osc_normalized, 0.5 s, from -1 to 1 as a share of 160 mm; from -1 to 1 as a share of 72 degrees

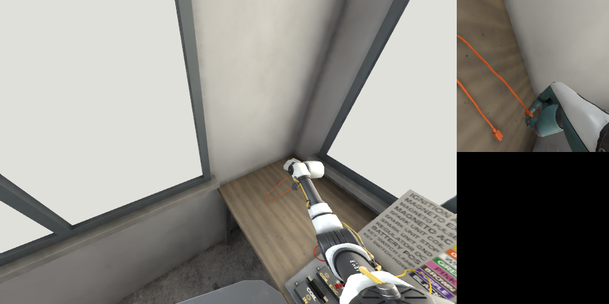R 578 -530 88, 24 -48 -84, 89 45 -1, 0, tips 15 36 124, 16 57 125, 6 45 63, -10 42 57, -22 42 51. Base. Camera 92 -28 737, 75 -20 -64, -25 -97 0

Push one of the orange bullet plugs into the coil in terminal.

[-0.160, 0.539, 0.373, 0.138, 0.081, 0.239, 1.00, 0.000, 0.000, 0.000, 0.000, 0.000, 0.000, 0.000, 0.000, 0.000, 0.000, 0.000, 0.000, 0.000, 0.000, 0.000, 0.000, 0.000, 0.000]
